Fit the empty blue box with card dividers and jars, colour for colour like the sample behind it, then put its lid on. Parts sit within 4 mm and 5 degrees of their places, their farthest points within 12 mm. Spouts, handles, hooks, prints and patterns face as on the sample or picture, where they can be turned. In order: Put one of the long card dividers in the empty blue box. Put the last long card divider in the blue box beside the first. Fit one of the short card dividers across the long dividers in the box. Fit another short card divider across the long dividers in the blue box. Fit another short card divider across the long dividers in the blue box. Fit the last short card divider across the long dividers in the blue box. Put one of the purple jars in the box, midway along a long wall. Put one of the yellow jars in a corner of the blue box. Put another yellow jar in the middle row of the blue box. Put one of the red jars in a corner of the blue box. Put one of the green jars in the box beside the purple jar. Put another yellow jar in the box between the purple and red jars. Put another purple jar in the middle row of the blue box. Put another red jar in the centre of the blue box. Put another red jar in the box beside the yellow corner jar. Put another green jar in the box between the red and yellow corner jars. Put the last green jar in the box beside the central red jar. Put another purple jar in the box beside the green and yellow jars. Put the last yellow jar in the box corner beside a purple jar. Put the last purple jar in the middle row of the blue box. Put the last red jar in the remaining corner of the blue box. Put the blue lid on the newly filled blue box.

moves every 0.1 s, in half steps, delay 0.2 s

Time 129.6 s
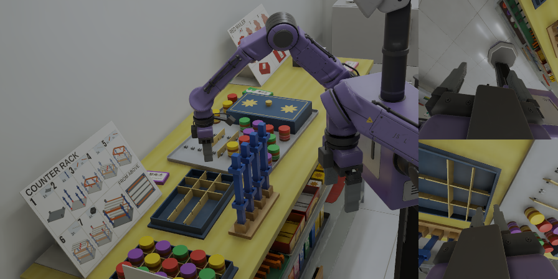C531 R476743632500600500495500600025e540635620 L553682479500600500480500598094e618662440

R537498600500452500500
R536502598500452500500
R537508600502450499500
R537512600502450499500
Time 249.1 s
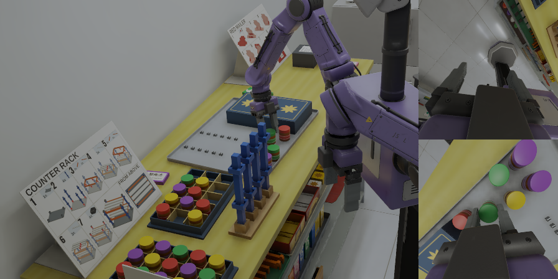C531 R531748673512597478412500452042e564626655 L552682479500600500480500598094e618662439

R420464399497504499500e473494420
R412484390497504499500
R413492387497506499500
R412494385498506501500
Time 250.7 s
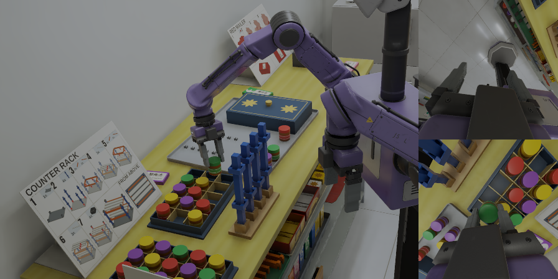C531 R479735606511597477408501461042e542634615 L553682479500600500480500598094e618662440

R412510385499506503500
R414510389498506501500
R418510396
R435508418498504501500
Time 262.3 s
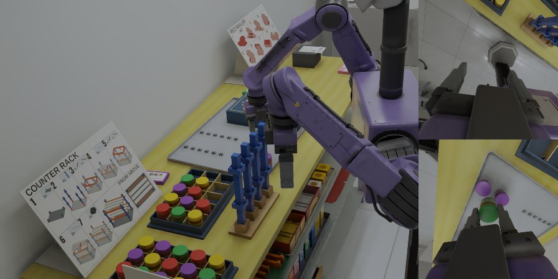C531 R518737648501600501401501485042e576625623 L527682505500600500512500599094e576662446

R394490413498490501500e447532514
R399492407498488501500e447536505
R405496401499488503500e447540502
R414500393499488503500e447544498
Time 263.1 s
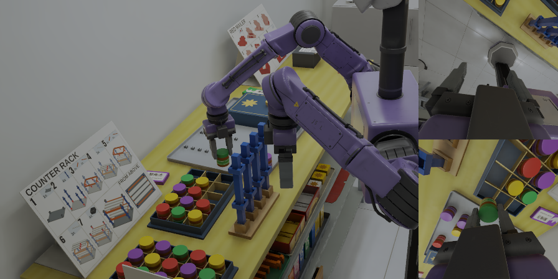C531 R486735617501600501404501473042e559636624 L527682505500600500512500599094e576662446

R459520386500490500500e454560486
R470516410e463552490
R480512435498496501500e473540495
R489506464e487522501
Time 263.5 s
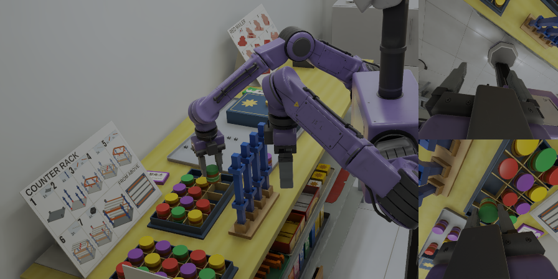C531 R478738598501600501405501468042e550646622 L527682505500600500512500599094e576662446

hold
hold
hold
hold
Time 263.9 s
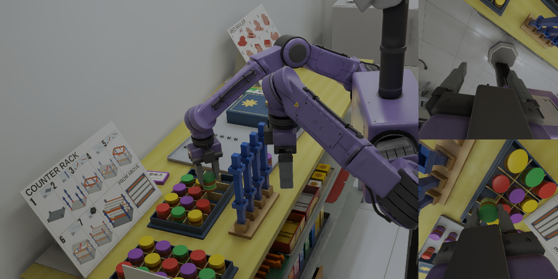C531 R475739592500600500406501467042e547651621 L527682505500600500512500599094e576662446

R500512500500498500500
R500528500
R500552500
R500570500
R500572500e482534502
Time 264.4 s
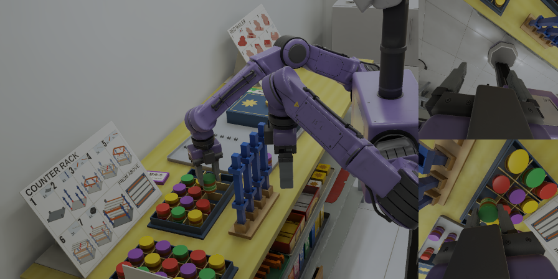C531 R476741592501600500406501466042e546652621 L527682505500600500512500599094e576662446

R500562500e484532508
R502540499499500503500e488520510
R500524500499500503510
R500510500
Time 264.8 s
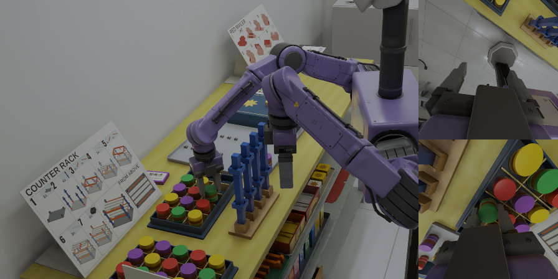C531 R475752592501600500406501466042e543658621 L527682505500600500512500599094e576662446

R502504499500500500500
R502502499
hold
hold
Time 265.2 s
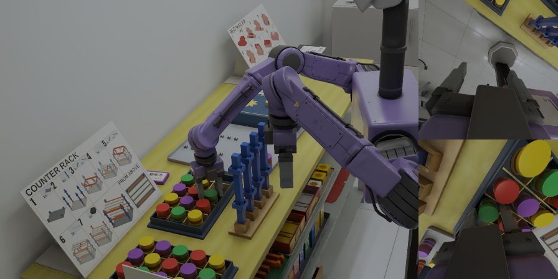C531 R475755592500600500406500466052e542659622 L527682505500600500512500599094e576662446

hold
R500486500
R501470502
R503442508
R507422522500500500511
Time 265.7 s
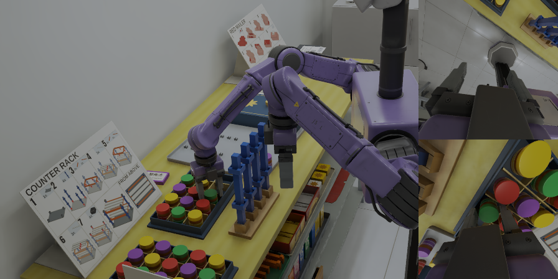C531 R475755592500600500406500466052e542659622 L527682505500600500512500599094e576662446

R516420556
R527432592
R540452617500498500500
R552468628
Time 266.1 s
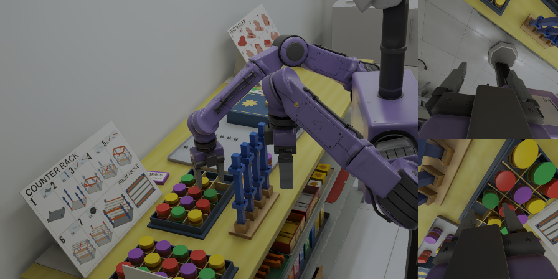C531 R477743596499600500406499466063e546652625 L527682505500600500512500599094e576662446

R565482627
R577492619501498497500
R592500610
R604508598
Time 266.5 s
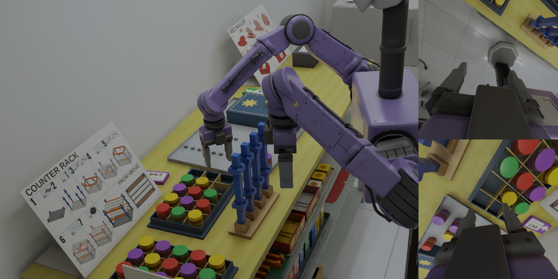C531 R485738617499600500406499465063e553641638 L527682505500600500512500599094e576662446

R617518585502498499500
R623526572
R624532559
R619534546
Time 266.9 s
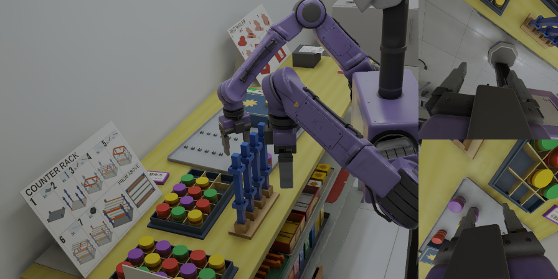C531 R502739632499600500407499464063e564633649 L527682505500600500512500599094e576662446

R597528534499498498500
R569520523
R538512512
R518506505
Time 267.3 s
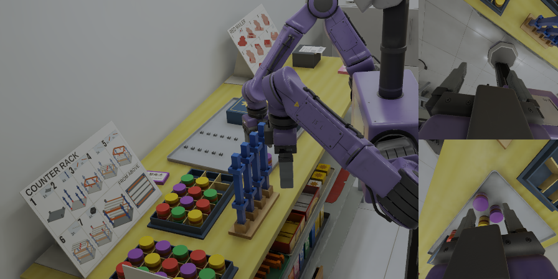C531 R521744640499600500407499464063e575628655 L527682505500600500512500599094e576662446

hold
hold
hold
hold
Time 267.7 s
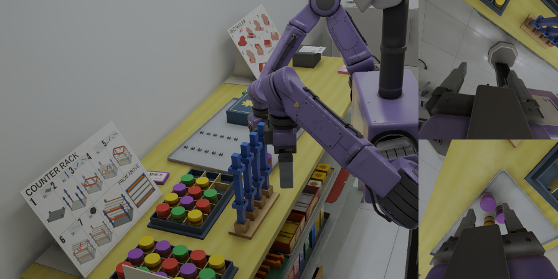C531 R524745641500600500407500463063e577627656 L527682505500600500512500599094e576662446

R500510500
R500520500
R501538502502500499500
R501550502
R501552502
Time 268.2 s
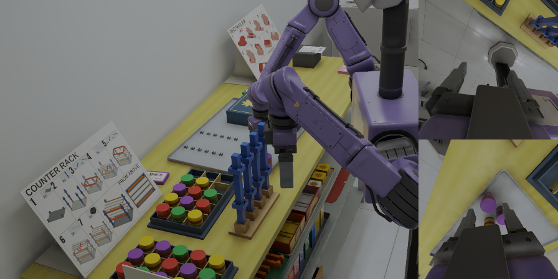C531 R524747641500600500407500463063e576627656 L527682505500600500512500599094e576662446

R500542500
R500528500
R500516500
hold
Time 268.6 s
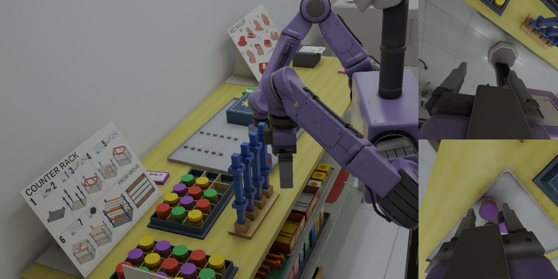C531 R524755641501600500407501463063e570630654 L527682505500600500512500599094e576662446

R500504500
hold
R500500500500502500460
R500500500500502500460
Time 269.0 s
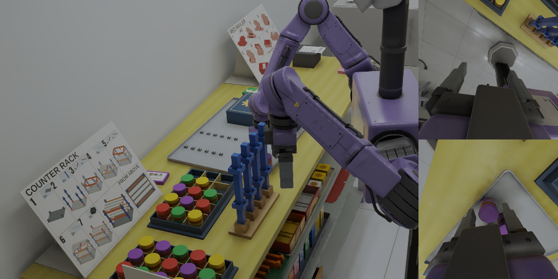C531 R524756641500600500407501463063e568631654 L527682505500600500512500599094e576662446

R500498500500500500460
R500500500500500500490
R500500500500500500490
R500500500500500500490
hold
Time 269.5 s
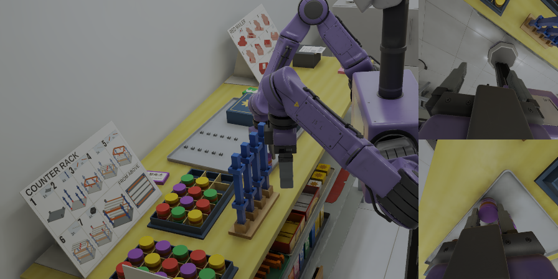C531 R524756641500600500407501464042e568631654 L527682505500600500512500599094e576662446

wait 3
R500488500
R500474500
R498446497
R491428489
R468420471
R442426449
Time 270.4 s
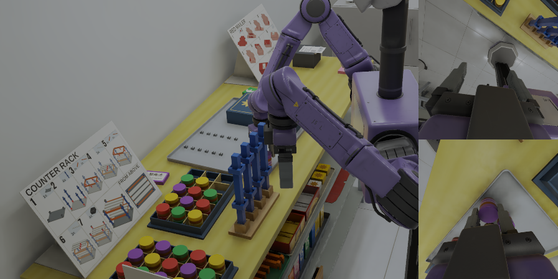C531 R524753641500600501407501464042e571630654 L527682505500600500512500599094e576662446

R419440431500502500500
R407456419
R401470413
R400480412498502501500
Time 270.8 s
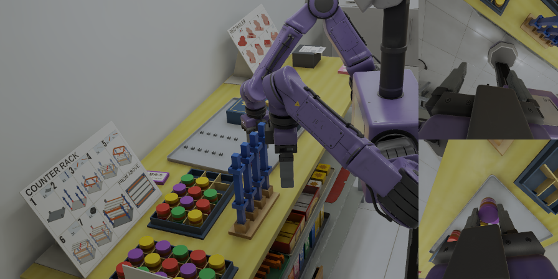C531 R516741634500600501407501464042e574628652 L527682505500600500512500599094e576662446

R400492412
R400504412499502503500
R404512414
R411516421499502503500
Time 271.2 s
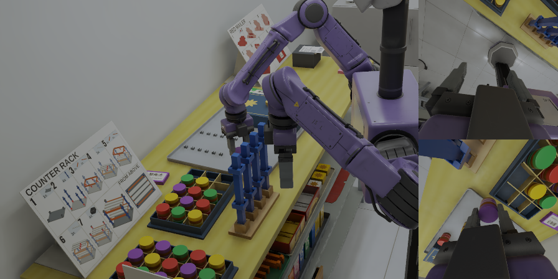C531 R500737620501600501406501465042e563632644 L527682505500600500512500599094e576662446

R430514438
R452510457
R473506476
hold
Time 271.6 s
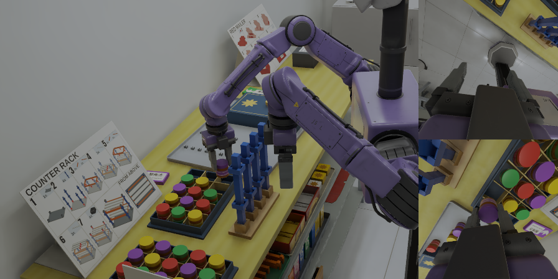C531 R485739607501600501406501466042e552642635 L527682505500600500512500599094e576662446

R496500498
hold
hold
R499512503
